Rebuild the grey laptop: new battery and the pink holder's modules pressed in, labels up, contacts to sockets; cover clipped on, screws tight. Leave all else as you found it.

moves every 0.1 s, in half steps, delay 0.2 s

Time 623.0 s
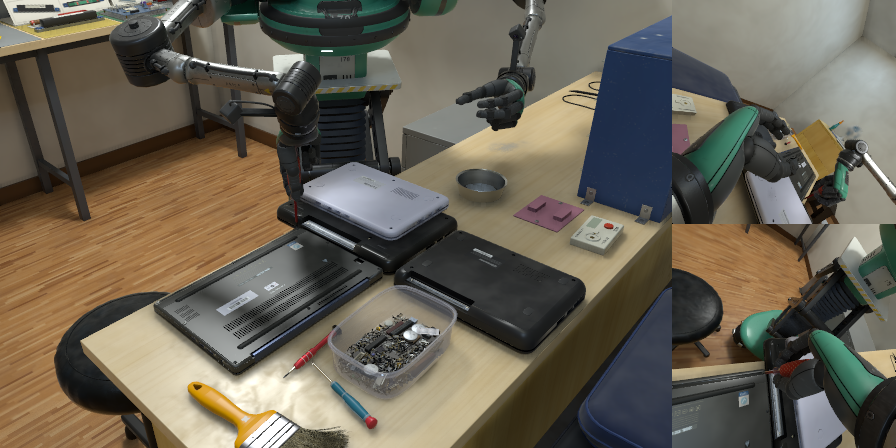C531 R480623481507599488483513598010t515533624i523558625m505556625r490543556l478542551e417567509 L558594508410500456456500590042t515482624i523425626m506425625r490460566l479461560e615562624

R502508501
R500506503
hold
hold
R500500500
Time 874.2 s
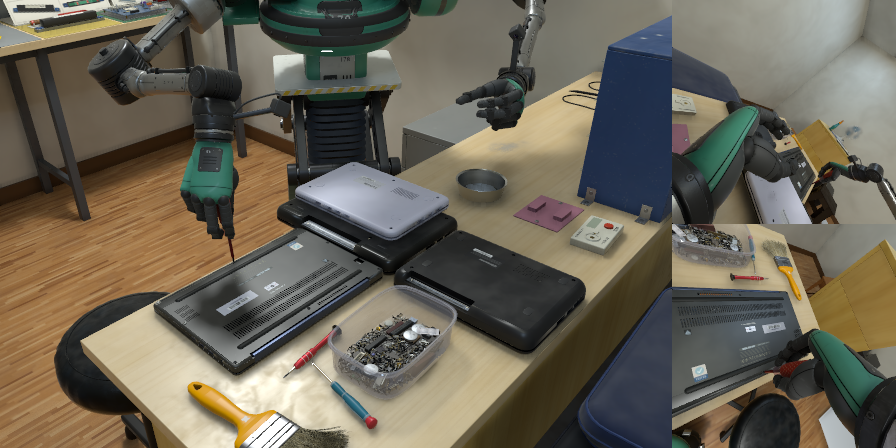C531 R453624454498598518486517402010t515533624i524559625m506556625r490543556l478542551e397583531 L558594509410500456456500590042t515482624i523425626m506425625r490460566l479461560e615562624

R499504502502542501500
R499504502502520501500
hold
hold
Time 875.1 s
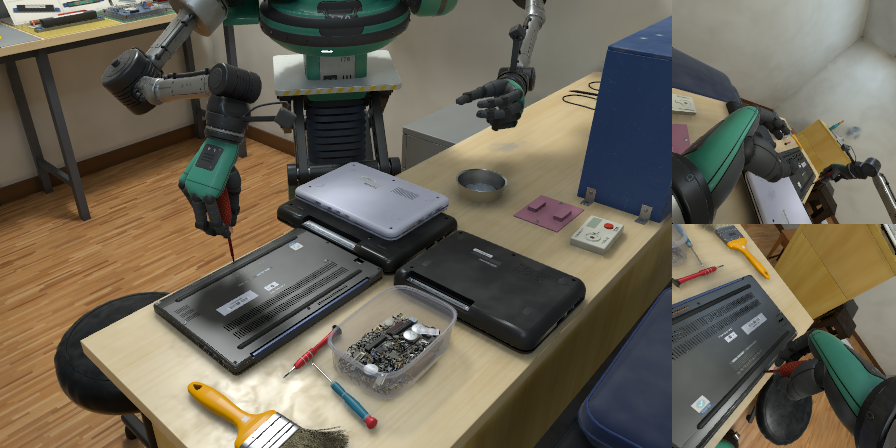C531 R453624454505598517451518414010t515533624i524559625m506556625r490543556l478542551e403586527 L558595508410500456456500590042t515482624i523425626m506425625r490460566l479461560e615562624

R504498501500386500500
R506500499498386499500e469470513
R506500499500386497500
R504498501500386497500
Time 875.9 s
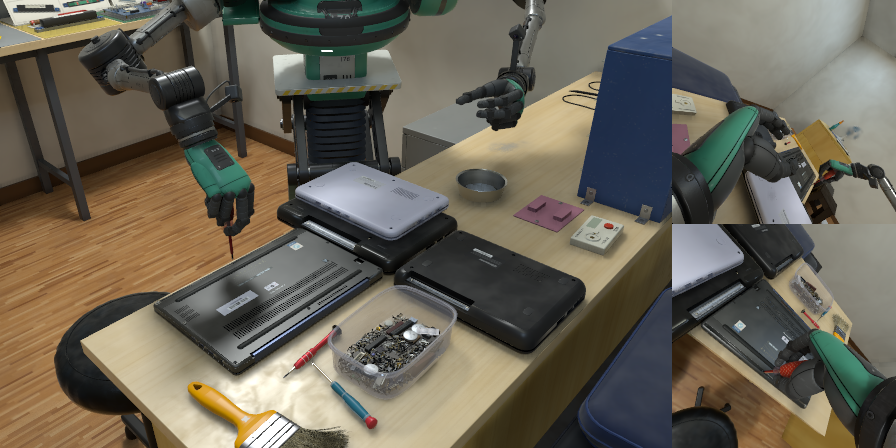C531 R454623454482598505584518449010t515533624i524559625m506556625r490543556l478542551e394578530 L558595509410500456456500590042t515482624i523425626m506425625r490460566l479461560e615562624

R502500504501386498500t503516495i498490496
R500500503500386500500
R500500503502386501500
R497500503502386501500
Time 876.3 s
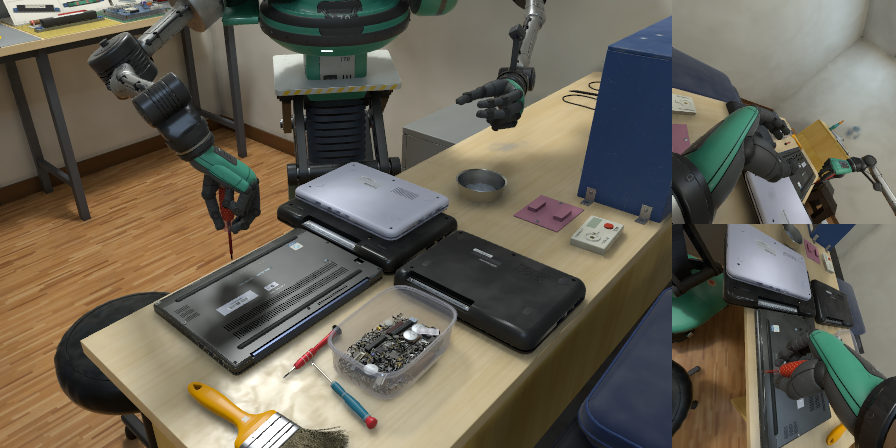C531 R455623455485598490594517528010t515533624i524559625m506556625r490543556l478542551e402578522 L558595508410500456456500590042t515482624i523425626m506425625r490460566l479461560e615562624

R497500503502394501500e544472461
R499500502502432501500
R498498499502474501500
hold
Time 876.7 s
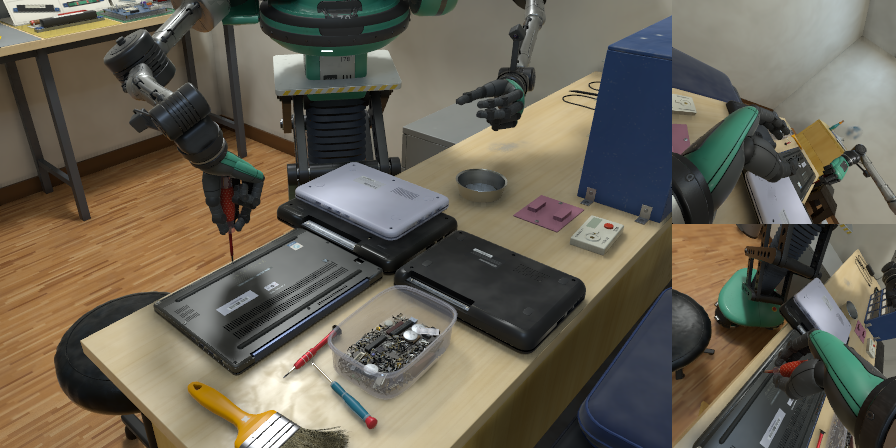C531 R455623455497598483545517588010t516533624i524559625m506556625r490543556l478542551e413574513 L558595508410500456456500590042t515482624i523425626m506425625r490460566l479461560e615562624

hold
R499504502
R502508501
hold
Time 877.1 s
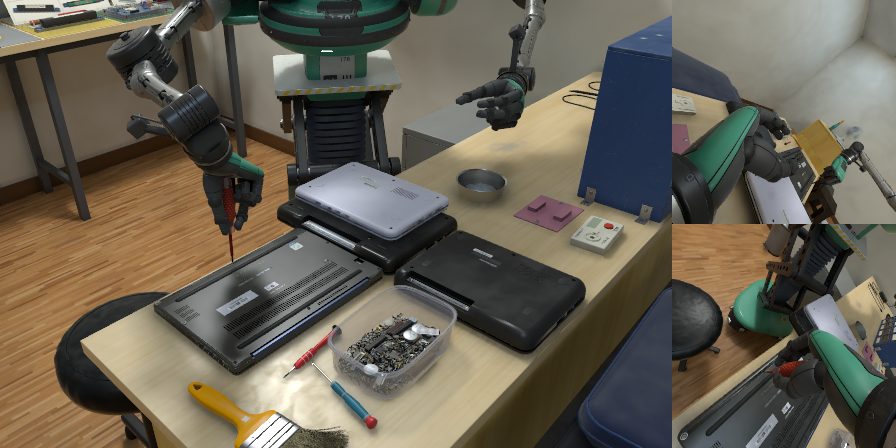C531 R455623455499599483534516592010t516533624i524559625m506556625r490543556l478542551e414572512 L558594508410500456456500590042t515482624i523425626m506425625r490460566l479461560e615562624

R500502500
hold
hold
R500502500500506500500
R500502500500520500500
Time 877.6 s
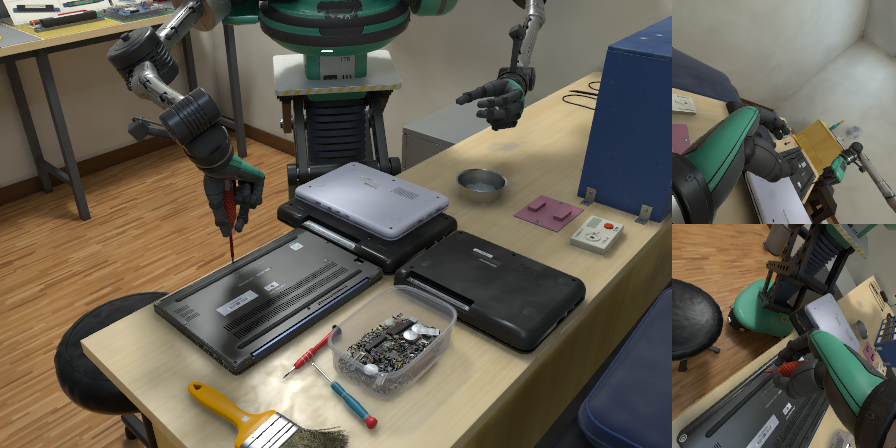C531 R455624455499599483535516592009t516533624i524559625m506556625r490543556l478542551e414573512 L558595509410500456456500590042t515482624i523425626m506425625r490460566l479461560e615562624

R498502499500534500500
R500504497500546500500
R500504497500562500500
R500504497500576500500
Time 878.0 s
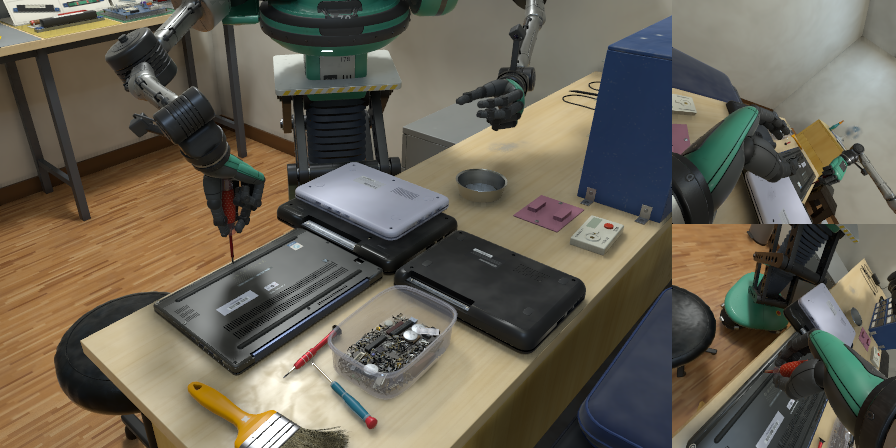C531 R455624455496598483550517585009t516533624i524559625m506556625r490543556l478542551e413574513 L558595509410500456456500590042t515482624i523425626m506425625r490460566l479461560e615562624

R500504497500584500500
R498504499498584499500
R498504499498574499500
R498504499500560500500
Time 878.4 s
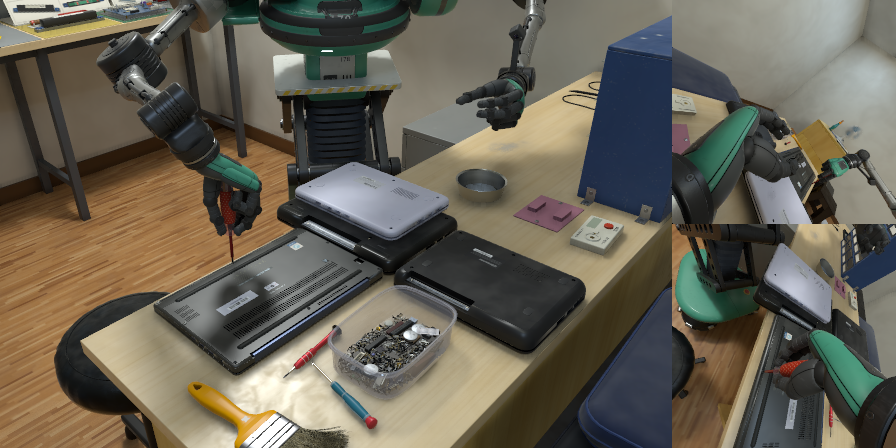C531 R455624454487598488587517547009t516533624i524559625m506556625r490543556l478542551e407576518 L558595509410500456456500590042t515482624i523425626m506425625r490460566l479461560e615562624

R498504499500540500500
R500504500500520500500
R499504502
hold
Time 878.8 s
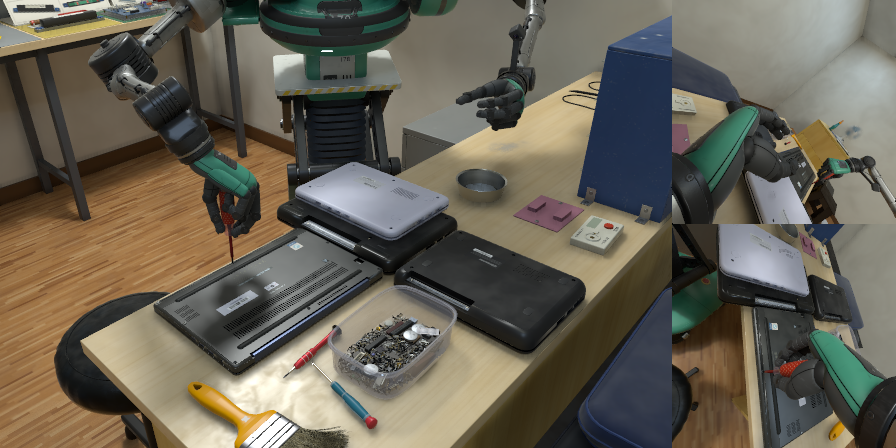C531 R455624454484598492598517512009t516533624i524559625m506556625r490543556l478542551e401578524 L558595509410500456456500590042t515482624i523425626m506425625r490460566l479461560e615562624

hold
R500504500500506500500
R500504500502520501500
R497504500503536500500
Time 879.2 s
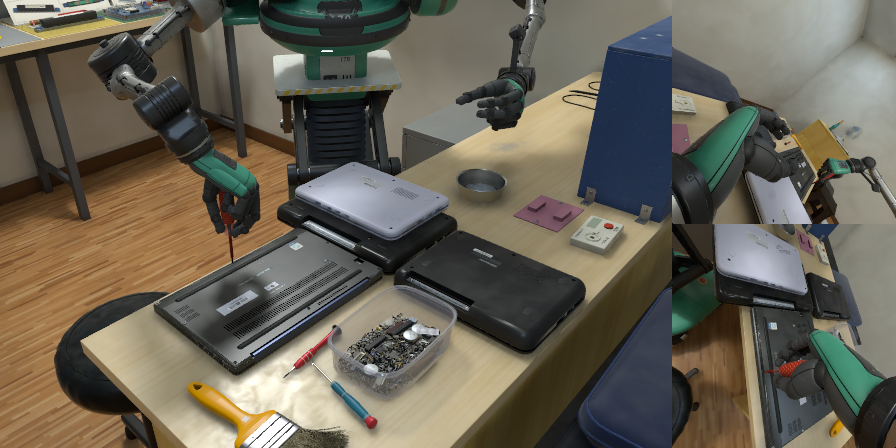C531 R455624454483598492598517510009t516533624i524558625m506556625r490543556l478542551e400578524 L558595509410500456456500590042t515482624i523425626m506425625r490460566l479461560e615562624

R497504500501548498500
R498506499500560500500
R498506499502574501500
R498504499502582501500
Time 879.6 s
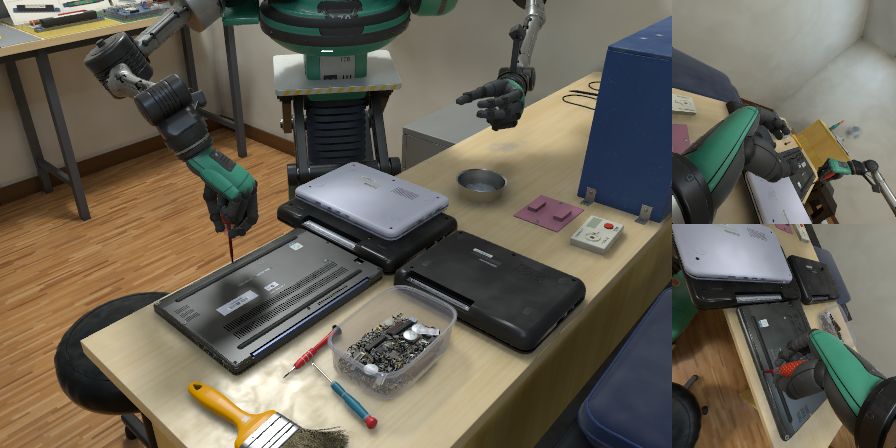C531 R454624454482598498597517483009t516533624i524558625m506556625r490543556l478542551e398579527 L558595509410500456456500590042t515482624i523425626m506425625r490460566l479461560e615562624

R498504499500582500500
R498504499500574500500
R498506499500560500500
R498506499500542500500
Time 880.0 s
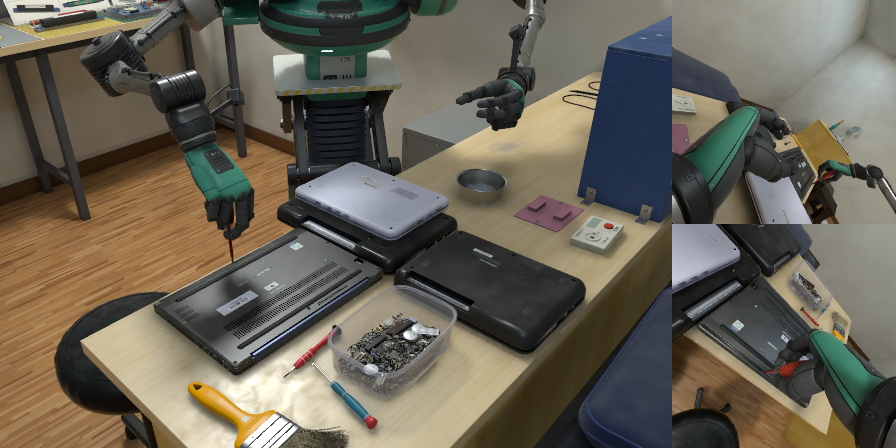C531 R454624454483598508572518433009t516533624i524558625m506556625r490543556l478542551e394579531 L558595509410500456456500590042t515482624i523425626m506425625r490460566l479461560e615562624

hold
R500504500501506498500
hold
hold
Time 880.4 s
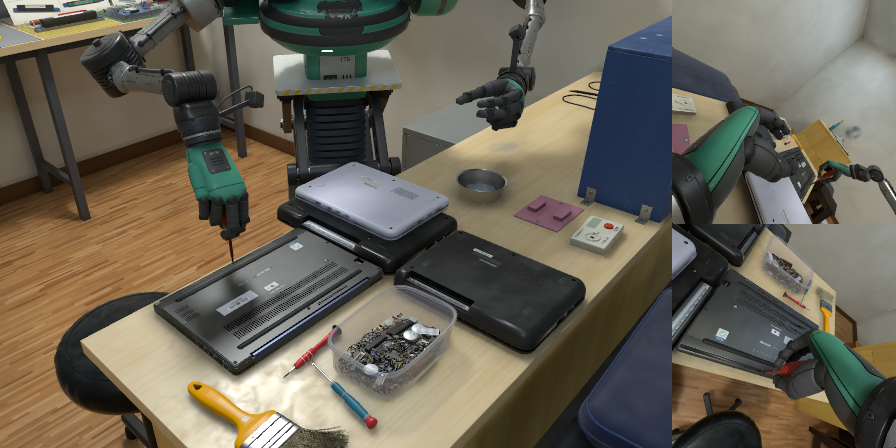C531 R454624454486598512554518418009t516533624i524558625m506556625r490543556l478542551e394580532 L558594509410500456456500590042t515482624i523425626m506425625r490460566l479461560e615562624

R502506501500508500500
R500506500500520500500
R499504502500534500500
R499504502500546500500
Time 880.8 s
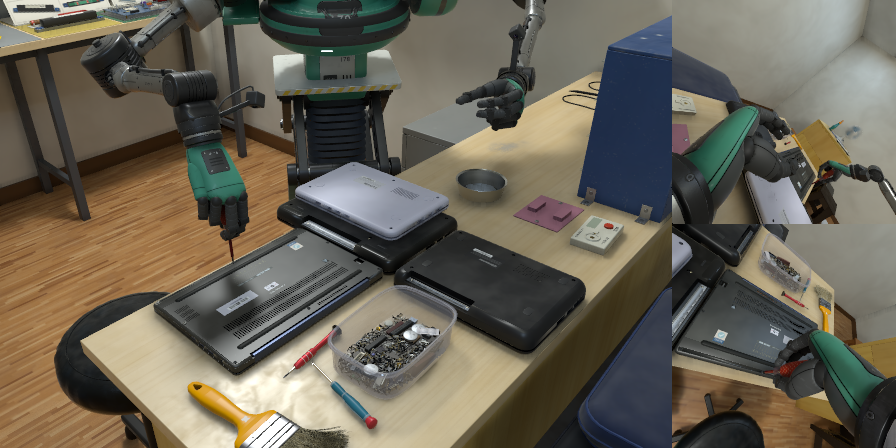C531 R454624454487598512550517415009t516533624i524558625m506556625r490543556l478542551e394580532 L558594509410500456456500590042t515482624i523425626m506425625r490460566l479461560e615562624

R499506502500562500500
R499506502503576500500
R496504502503582500500
R497504503500582500500t501516495i498490497
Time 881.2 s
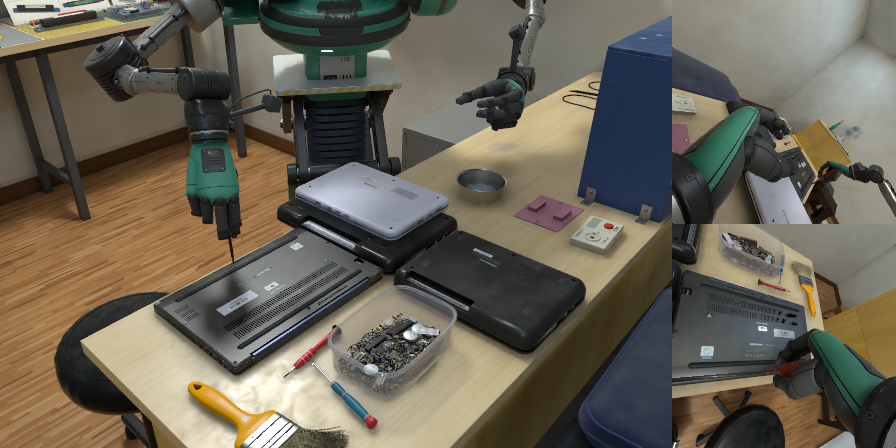C531 R454624454492598516515517403009t516533624i524558625m506556625r490543556l478542551e395582532 L558594509410500456456500590042t515482624i523425626m506425625r490460566l479461560e615562624

R499504502500574500500
R499504502502562501500
R499504502502542501500
R500506503502520501500
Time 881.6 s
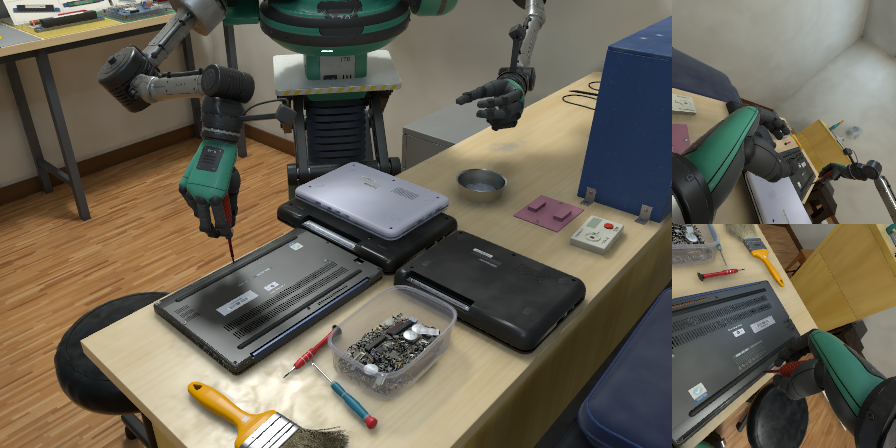C531 R453624454502598518462517409009t515533624i524558625m506556625r490543556l478542551e401586529 L558594509410500456456500590042t515482624i523425626m506425625r490460566l479461560e615562624

hold
hold
R502496501
R502488501500492500500
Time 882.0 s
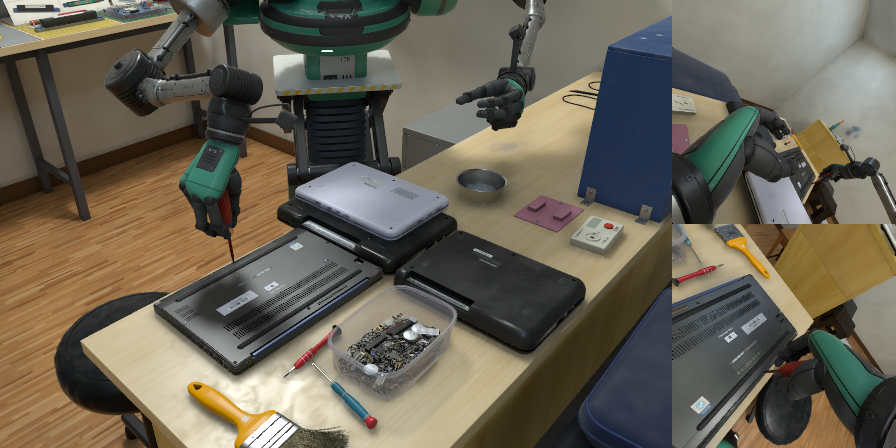C531 R453624454504598518450517415009t515533624i524558625m506556625r490543556l478542551e405588527 L558594509410500456456500590042t515482624i523425626m506425625r490460566l479461560e615562624

R503488500500454500500
R503494500500412500500
R504498501500392500500
R504498501498386499500
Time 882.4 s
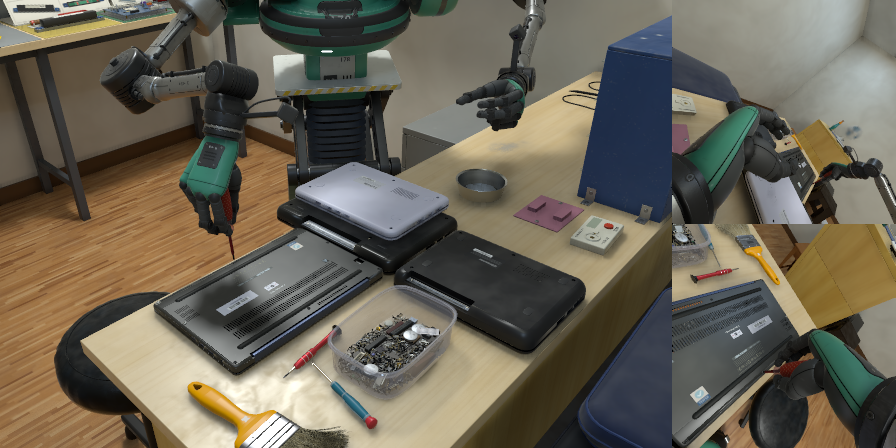C531 R454623454500598519470518406009t515533624i524558625m506556625r490543556l478542551e403586528 L558595508410500456456500590042t515482624i523425626m506425625r490460566l479461560e615562624

R504498501500386497500
R504498501500386497500
R504498501497386497500
R503498503497386497500
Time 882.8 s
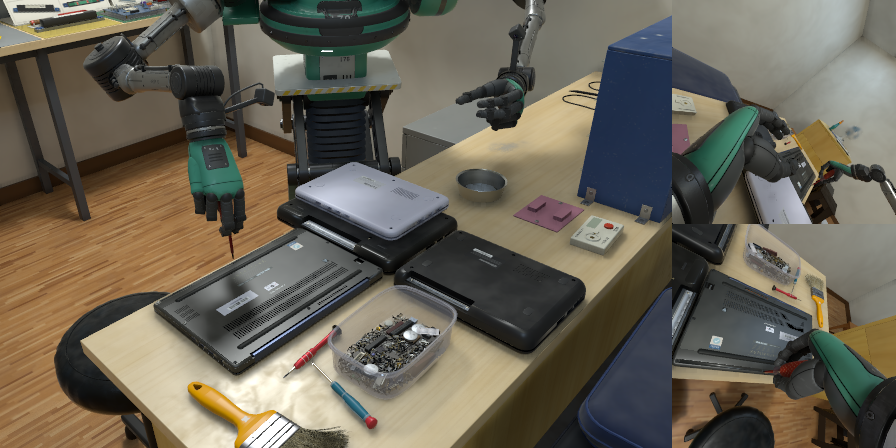C531 R454623455486598514548519414009t515533624i524558625m506556625r490543556l478542551e395581532 L558594509410500456456500590042t515482624i523425626m506425625r490460566l479461560e615562624

R500498503500386497500
R502496501500384497500
R502498501500384497500
R500498503500386500500
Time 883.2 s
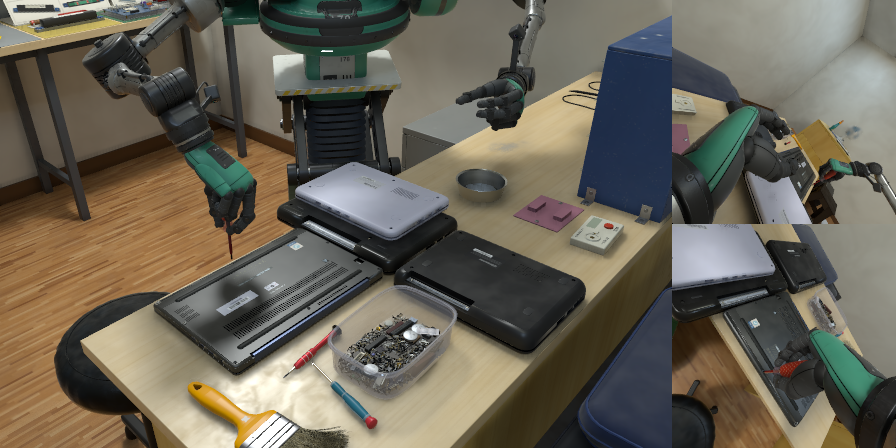C531 R454623454482598499596517477009t515533624i524558625m506556625r490543556l478542551e396579529 L558594509410500456456500590042t515482624i523425626m506425625r490460566l479461560e615562624

R500498503500386500500t503516495m501496498
R500500503500386500500
R497500503502386501500e552474455
R497500503502394501500e541462459
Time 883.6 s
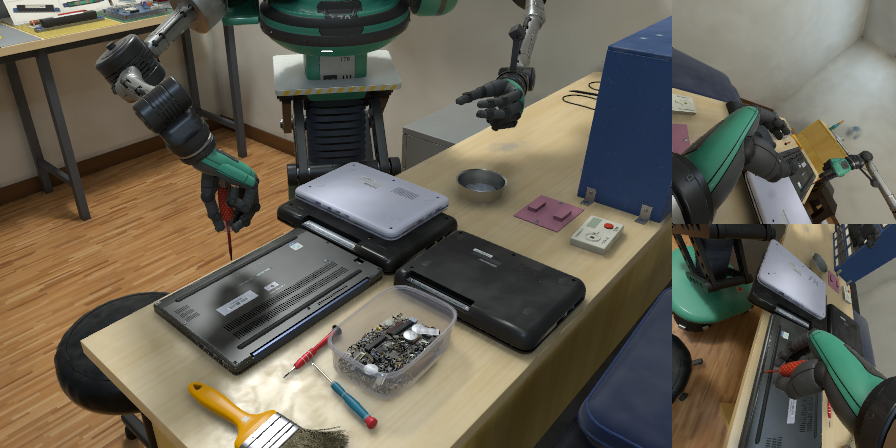C531 R455623454490598486581516556010t516533624i524558625m506556625r490543556l478542551e405578520 L558594508410500456456500590042t515482624i523425626m506425625r490460566l479461560e615562624

R499498502502434501500
R500498500502474501500
hold
hold
